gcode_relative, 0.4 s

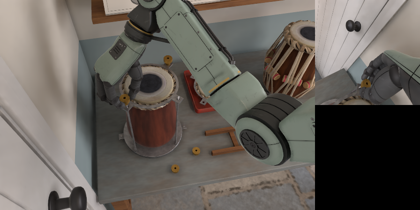R 437 439 300, 0 1 -100, -57 82 0, 17, tips 20 36 148, 31 72 150, 8 72 149, -14 52 68. Base. Camera 32 329 795, 61 4 -79, 2 -100 -3

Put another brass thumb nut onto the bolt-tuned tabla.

G91 G1 X-0.3 Y0.3 Z-3.9 A-0.3 B0.1 C-18.0 S2.2
